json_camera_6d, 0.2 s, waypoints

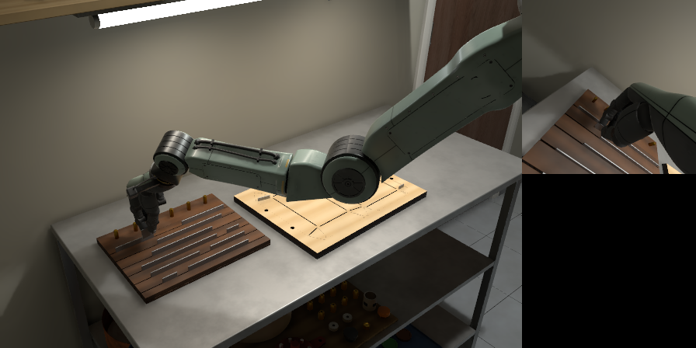R -257 115 1230, 1 86 51, -63 -39 67, 0, tips 19 47 148, 31 63 150, 9 64 149, -14 50 68. Camera 798, -1 -86 -50
{"arm": {"position": [-0.257, 0.115, 1.230], "rotation": [-0.773, 0.331, -0.541, -0.634, -0.390, 0.668], "gripper": 0.000, "thumb": [0.019, 0.047, 0.148], "index": [0.031, 0.063, 0.150], "middle": [0.009, 0.064, 0.149], "ring": [-0.014, 0.050, 0.068]}}

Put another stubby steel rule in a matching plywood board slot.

{"arm": {"position": [-0.216, 0.092, 1.257], "rotation": [-0.756, 0.362, -0.545, -0.654, -0.383, 0.652], "gripper": 0.000, "thumb": [0.020, 0.056, 0.145], "index": [0.030, 0.057, 0.148], "middle": [0.008, 0.059, 0.147], "ring": [-0.014, 0.051, 0.068]}}
